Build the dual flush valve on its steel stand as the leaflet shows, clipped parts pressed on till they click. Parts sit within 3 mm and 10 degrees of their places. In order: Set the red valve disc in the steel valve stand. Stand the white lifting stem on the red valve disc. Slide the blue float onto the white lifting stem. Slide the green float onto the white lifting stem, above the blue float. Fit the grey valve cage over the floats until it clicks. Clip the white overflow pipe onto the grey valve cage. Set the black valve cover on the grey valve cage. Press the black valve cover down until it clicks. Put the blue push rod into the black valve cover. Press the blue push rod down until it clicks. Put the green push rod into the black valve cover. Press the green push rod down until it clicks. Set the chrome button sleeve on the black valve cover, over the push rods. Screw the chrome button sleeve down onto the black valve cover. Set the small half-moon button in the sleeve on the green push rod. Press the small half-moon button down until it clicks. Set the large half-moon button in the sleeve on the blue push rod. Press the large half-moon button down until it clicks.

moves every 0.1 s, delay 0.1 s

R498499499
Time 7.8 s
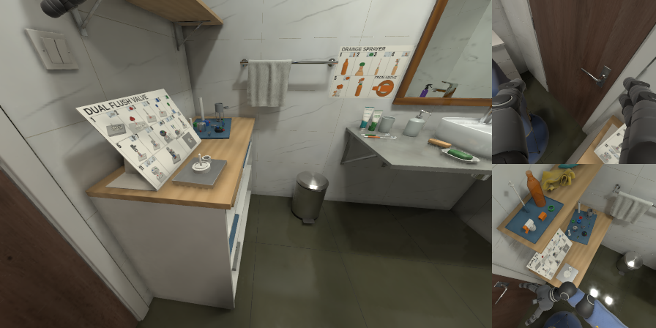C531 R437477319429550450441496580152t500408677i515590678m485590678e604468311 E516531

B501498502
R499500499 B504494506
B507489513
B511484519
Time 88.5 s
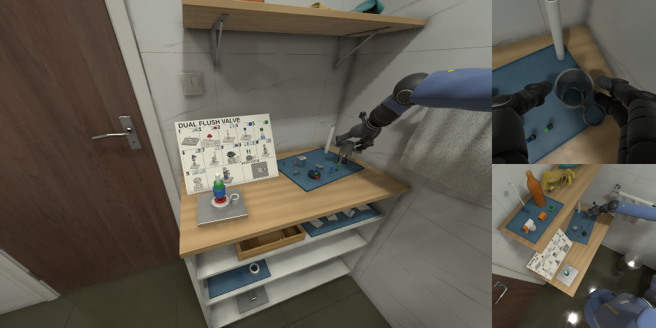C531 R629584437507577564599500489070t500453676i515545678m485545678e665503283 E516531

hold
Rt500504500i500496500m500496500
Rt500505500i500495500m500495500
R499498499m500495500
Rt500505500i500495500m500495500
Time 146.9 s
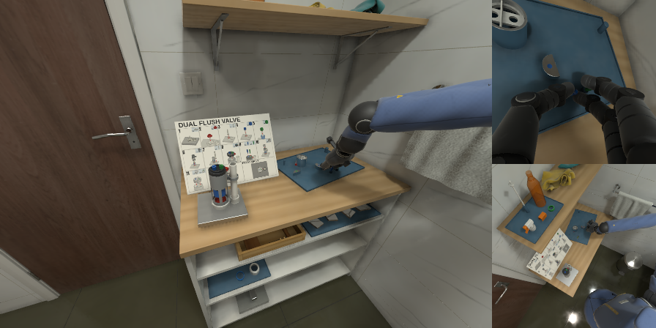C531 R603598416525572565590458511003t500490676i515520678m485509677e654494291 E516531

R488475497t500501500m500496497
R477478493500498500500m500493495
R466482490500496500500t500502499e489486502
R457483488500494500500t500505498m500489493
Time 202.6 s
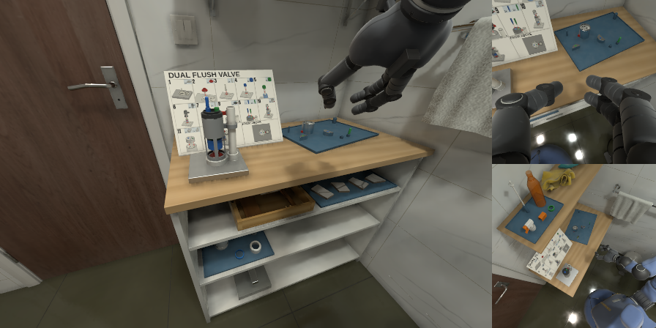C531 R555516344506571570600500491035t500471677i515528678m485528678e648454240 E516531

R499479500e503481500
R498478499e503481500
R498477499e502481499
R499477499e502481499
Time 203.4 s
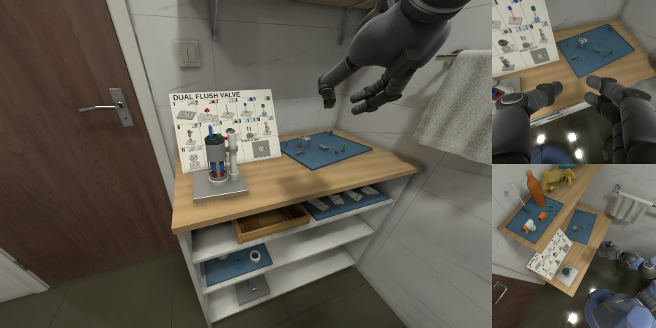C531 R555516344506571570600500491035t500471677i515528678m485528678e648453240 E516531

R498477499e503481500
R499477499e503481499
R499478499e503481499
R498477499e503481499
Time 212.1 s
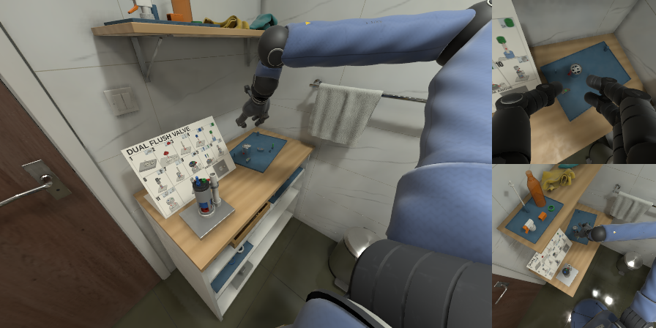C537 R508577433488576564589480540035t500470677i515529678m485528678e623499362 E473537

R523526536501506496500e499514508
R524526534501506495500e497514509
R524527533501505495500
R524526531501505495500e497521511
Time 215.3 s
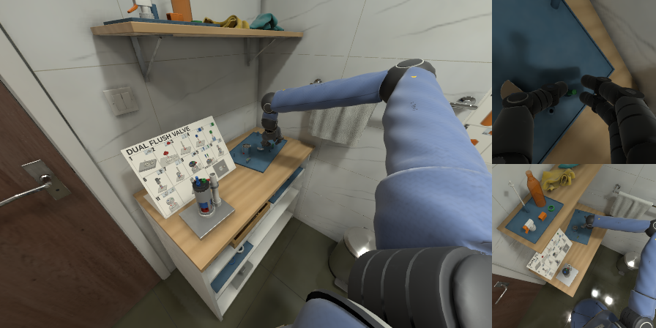C537 R543629478521577561590460519019t500478677i515520678m485520678e614524377 E473537

hold
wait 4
R500498498
hold
hold
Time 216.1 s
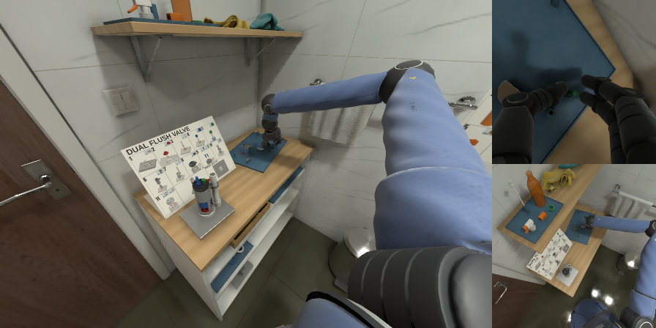C537 R543629478521576561590460519019t500478677i515520678m485520678e614524376 E473537

hold
Rt500510500m500488499
hold
hold
hold
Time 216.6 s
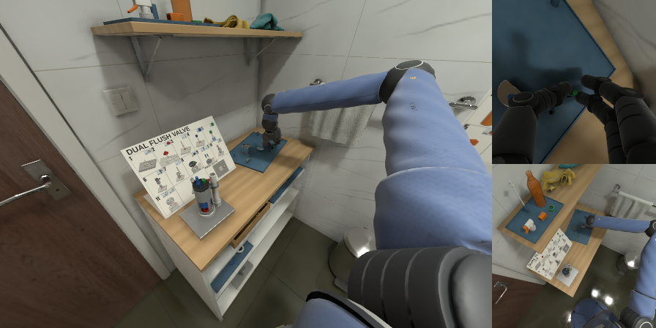C537 R543629478521576561590460519007t500486677i515520678m485511678e614524376 E473537

Rt500503499m500495498
Rt500504498m500492497
Rt500505498m500490496
Rt500506497m500489496
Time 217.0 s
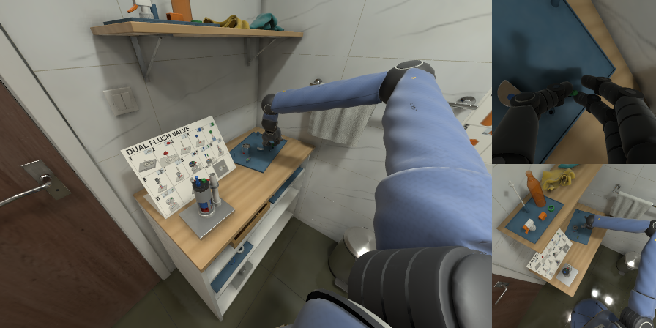C537 R543629478521576561590460519005t500487677i515520678m485510677e614524376 E473537

Rt500507497m500488495
Rt500508497m500488495
hold
hold
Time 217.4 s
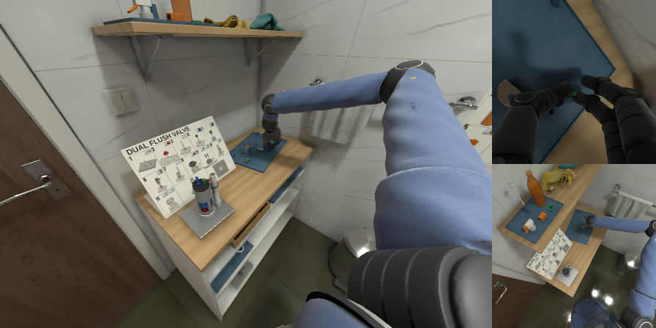C537 R543629478521576561590460519005t500487677i515520678m485509677e614524376 E473537

R499487498
R499476498
R498471495
R495472490500499501500
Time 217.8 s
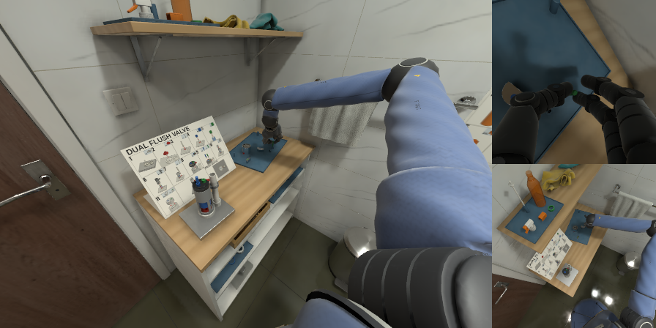C537 R542622477521576561590461519005t500487677i515520678m485509677e615522375 E473537

R490472480501498502500e510491492
R486472470502498504500e513492490
R482470463503497505500e514493489
R480469459503496505500
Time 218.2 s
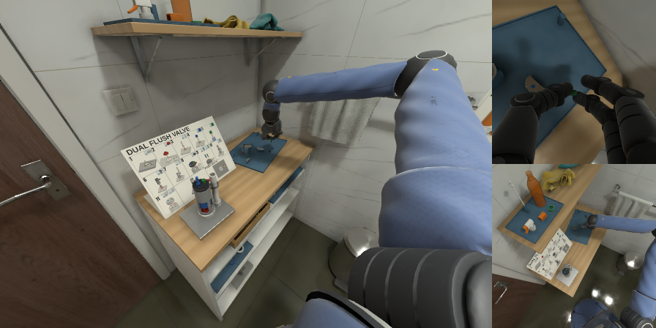C537 R537610466514576564591465521005t500487677i515520678m485509677e621518370 E473537

R479468458502496506500
R479469458502496506500
R477473457501497507500
R475476455501499507500e502489494
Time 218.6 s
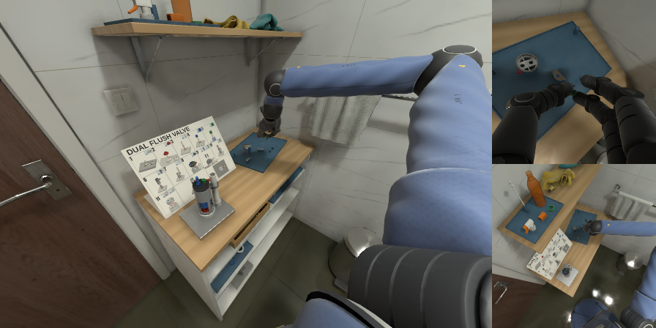C537 R527598448503574567593473525005t500487677i515520678m485509677e627515366 E473537

R473481454500502506500e490475497
R471484453499503505500e481466499
R470486453498504506500e476460497
R471487453498505506500e473458496
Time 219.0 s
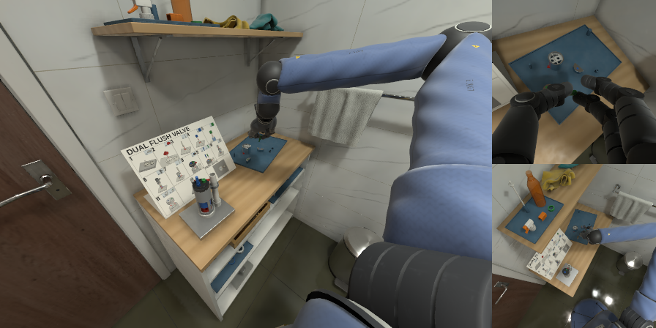C537 R515591429499574568596481522005t500487677i515520678m485509677e619501364 E473537

R471488453497505506500e469456494
R471488453497505506500e466454492
R471488453497505504500e460458494
R470489453496506502500e453464498
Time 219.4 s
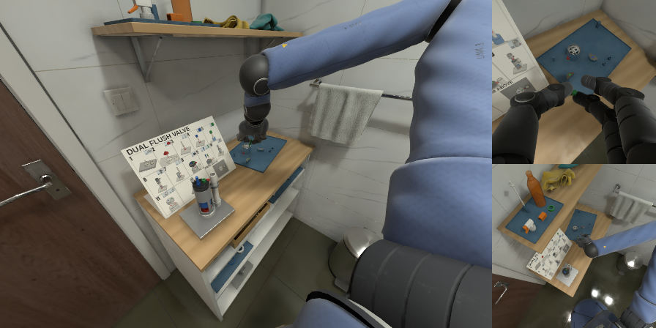C537 R503586409498575566598490515005t500487677i515520678m485508677e603480362 E473537

R469492456496508500500e443466500
R469493459496509498500e436467498
R469495461495509495500e432469496
R469495462495509494500e430473493
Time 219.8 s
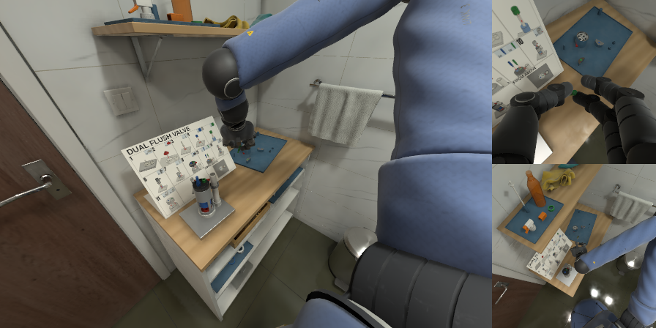C537 R491584392507578562599488504005t500487677i515520678m485508677e576465360 E473537

R470495463495510493500e430477491
R471495463495510493500e430478486
R470495464496510493500e430478481
R470495464496511492500e429480475
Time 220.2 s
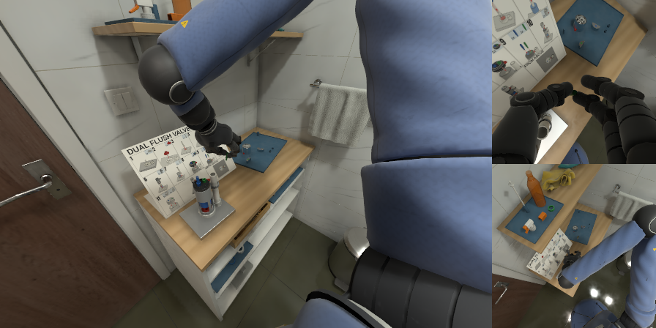C537 R480582377523580555597479490005t500487677i515520678m485508677e545454354 E473537

R470494464496511491500e430484471
R471494465496511490500e433487469
R472494466497511491500e435490467
R475498470497510492500e444493468
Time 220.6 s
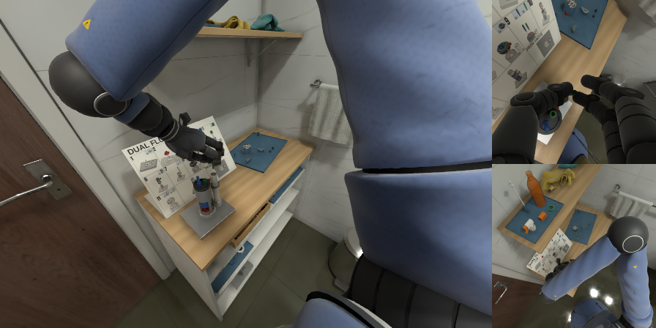C537 R468580362542578547591465476005t500487677i515520678m485508677e517447340 E473537

R483504480498506495500e458495472
R492508490499503497500e474496480
R498505496e489498491
R499501498e498501499
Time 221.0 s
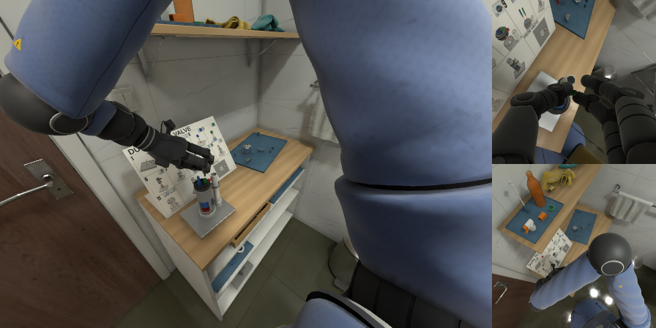C537 R464582357549576543587460472005t500487677i515520678m485508677e504445330 E473537

Re500501502
hold
hold
hold
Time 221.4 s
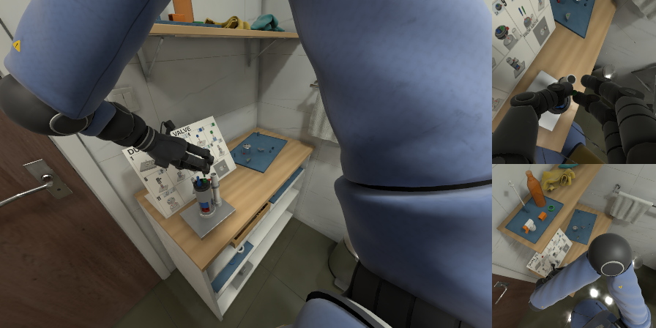C537 R464582357549576542587460472005t500487677i515520678m485508677e504445330 E473537

R499500498
hold
hold
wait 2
R500500499501500501500
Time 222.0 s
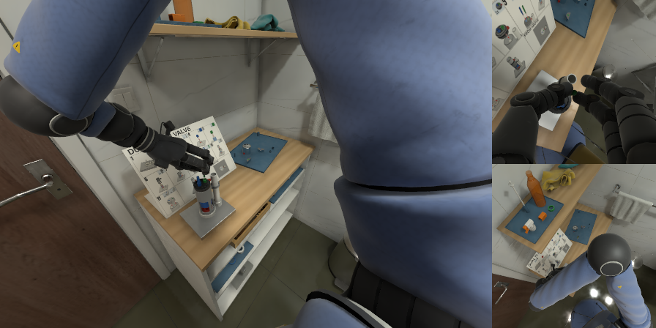C537 R464583357549576542587460472005t500487677i515520678m485508677e504445330 E473537

R500502500502500502500
R500503499
R499504499
R499504499
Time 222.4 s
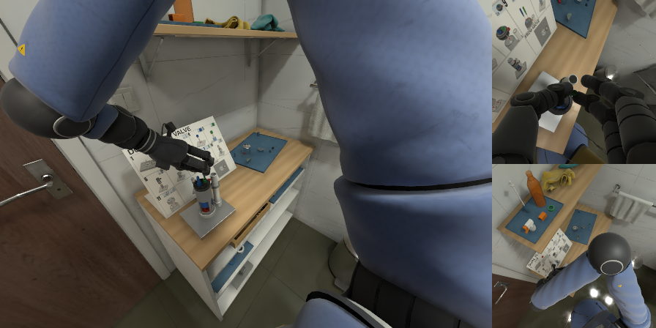C537 R464584357547576544588462471005t500487677i515520678m485508677e504446331 E473537

R500503499
R500502498
R500502498
R499502498
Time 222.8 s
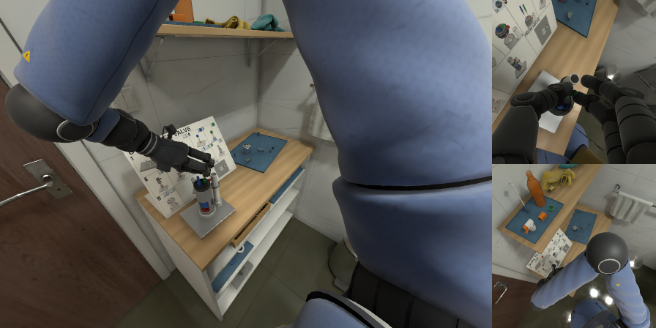C537 R464586357547576544588462471005t500487677i515520678m485508677e503446332 E473537

R499502499
R499503499
R500504498
R500504498
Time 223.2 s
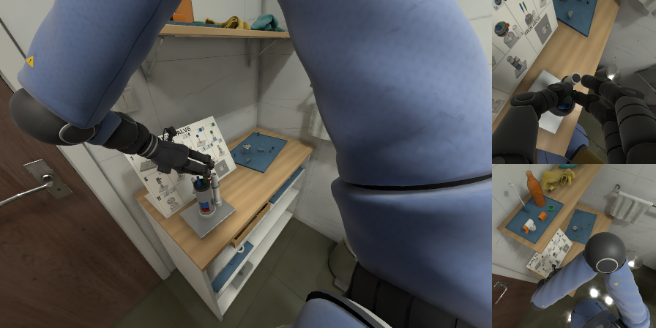C537 R464588357547576544588462471005t500487677i515520678m485508677e502448333 E473537

R500503499
R500498499t500501500m500499500
R500498499
Rm500499499
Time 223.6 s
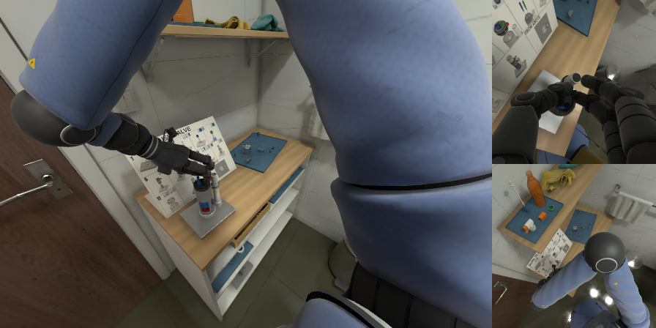C537 R464588357547577544588462471006t500487677i515520678m485510677e502448334 E473537

Rt500503498m500497498
Rt500504498m500495497
Rt500503498m500496498
Rt500501500m500499500e497497494
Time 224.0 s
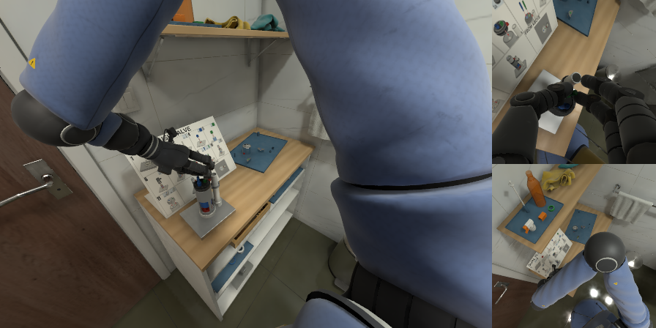C537 R464588357547577544588462471005t500487677i515520678m485510677e502448334 E473537

R499498498t500498501i500501500m500501501e496494490
Rt500497501i500503500m500503501e498497494
Rt500496500i500504500m500504500
Rt500493500i500506500m500507500
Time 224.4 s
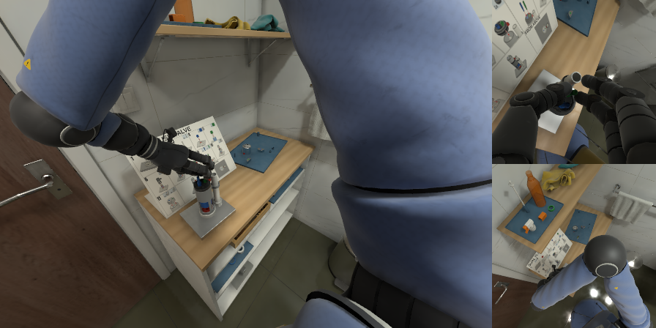C537 R464587357547576544588462471010t500484677i515522678m485513678e502446331 E473537

Rt500490499i500506500m500510500
Ri500503500
Rt500496499i500499500
R500498499t500499500i500496500
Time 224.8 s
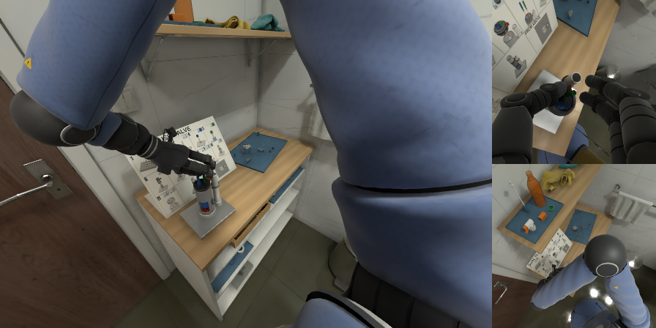C537 R464587357547577544588462471026t500475676i515527678m485522678e502446330 E473537

R501498499
hold
hold
R499490498e500490485
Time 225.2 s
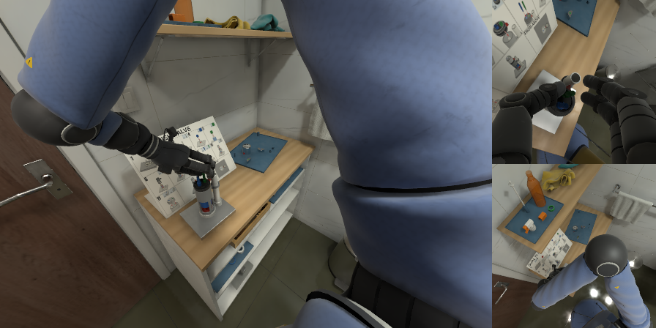C537 R464587357547577544588462471025t500475677i515523678m485522678e502446330 E473537

R498482499e501482472
R492483503e498488478
R487491507e492499492
R486499508
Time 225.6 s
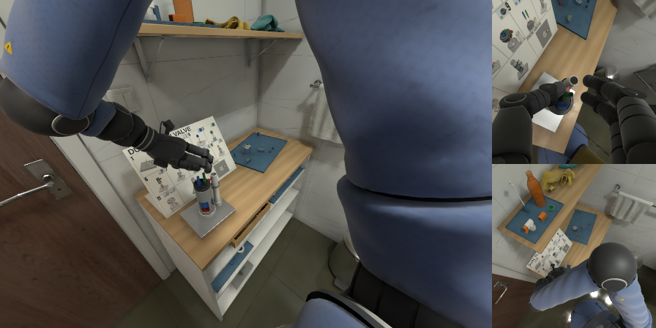C537 R461582359548576544588462471025t500475677i515523678m485522678e501441322 E473537

R490502506
R496503502
R499502498
R500502497
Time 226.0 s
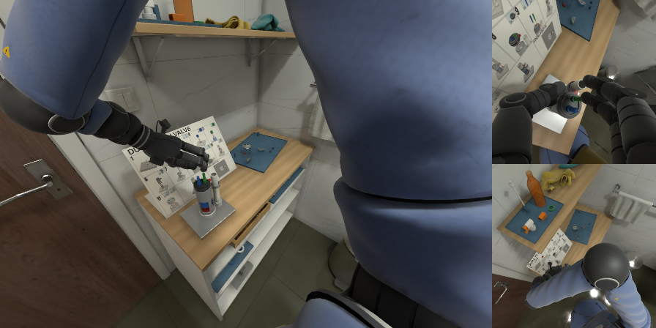C537 R459583361548577543588462471025t500475677i515523678m485522678e499442322 E473537

R499503498
R499505499
R498506500
R498506499
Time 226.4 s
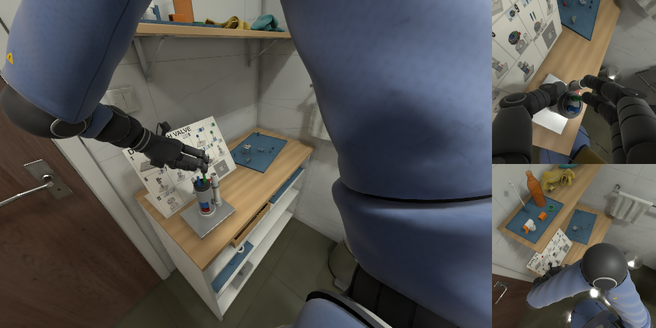C537 R458585361548576544588462471026t500475677i515523678m485526678e497443324 E473537

R498508499m500497500
Rm500495500
hold
Rm500491500
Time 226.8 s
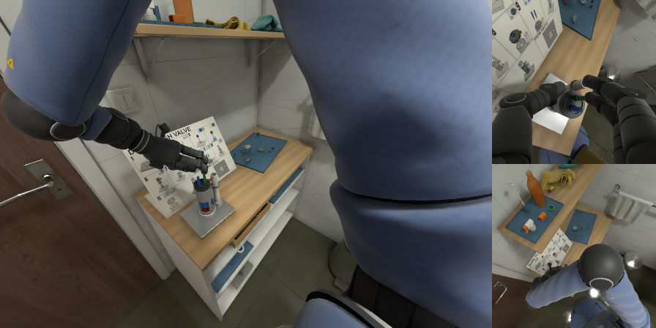C537 R458586361548576543587461471028t500475677i515523678m485529678e496444324 E473537

R501505499m500490500
R501504499m500489500
R502499499m500488500
R503494498m500488500
R503490498m500490499
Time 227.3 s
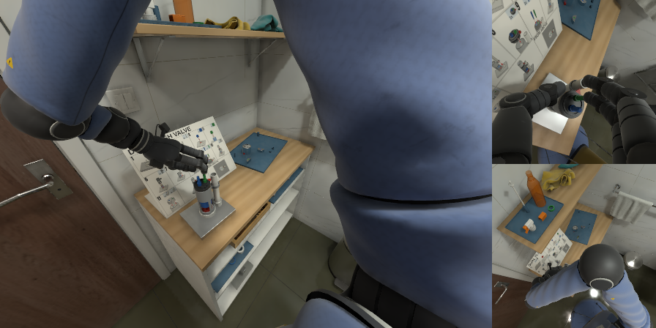C537 R458585361548576543587461472026t500475677i515523678m485524679e498443324 E473537

R501488499
R500490498m500498499
R499495498m500505500
Rm500506500
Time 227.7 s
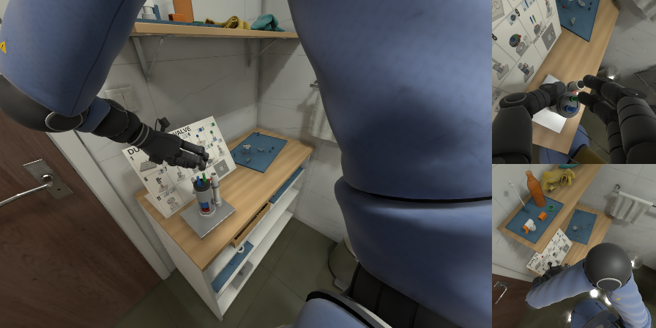C537 R459581361547577544588462471022t500475677i515523678m485516678e500441322 E473537

Rm500506500
hold
hold
R498488497t500492500i500508500m500509500e502495492
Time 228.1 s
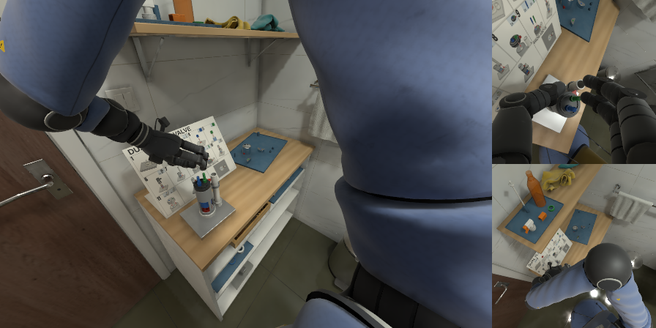C537 R459581361547577544588462471025t500475677i515523678m485523678e500441322 E473537

R496480498501499501500t500484500i500517500m500517500
R502485510501497506500t500481500i500519500m500519500
R512498526502495511500i500514500m500514500
R519508539502493514500
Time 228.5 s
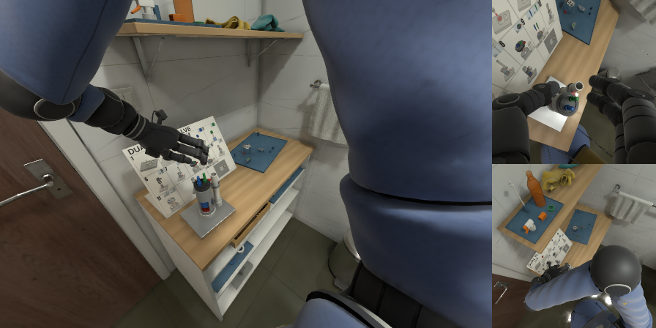C537 R459576364542578546591467473057t500459677i515539678m485539678e512438324 E473537

R521512544503492515500e562505536
R520512544504493515500e563509534
R520511542504494514500e561513533
R521512542503498512500e554517532
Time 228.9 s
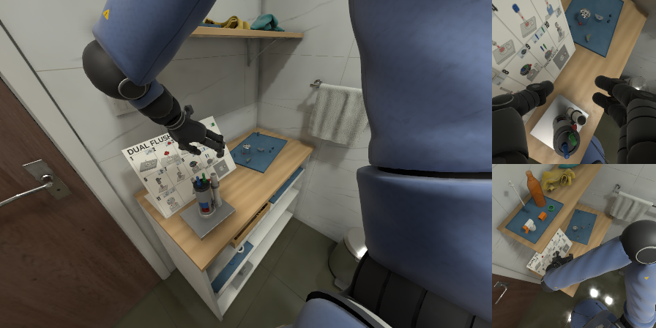C537 R467581383520583552598488482065t500455677i515543678m485543678e537441337 E473537

R522512543502502510500e546519530
R521512543501505508500e543528536
R521510542501507506500e547543547
R523511543500509506500e548549547
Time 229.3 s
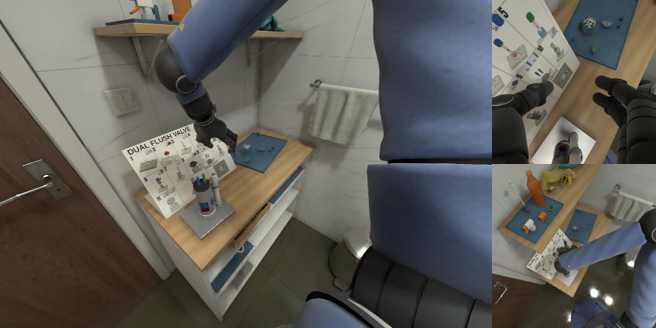C537 R476587402511584553597501478065t500455677i515543678m485543678e557453353 E473537

R524512544500509506500e541541535
R523511543501509506500e538541530
R522509542501509506500e535540526
R523511543501509506500
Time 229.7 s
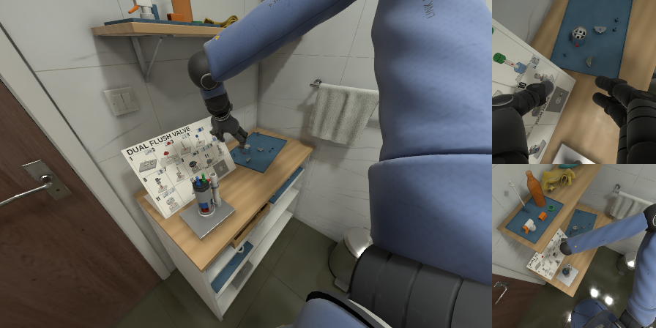C537 R486592420510586551593510465065t500455677i515543678m485543678e574470365 E473537

R523511544501509506500
R522511543501509506500e529538518
R521511543501509505500e527539518
R517517543498509502500e506530517
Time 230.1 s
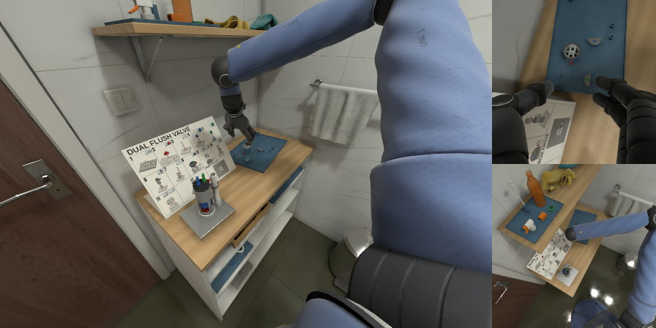C537 R496597440510586549586517453065t500455677i515543678m485543678e585484372 E473537

R509522542495509498500e481521518
R501526538493508495500e461518520
R497527534492508493500
R496523527493506493500
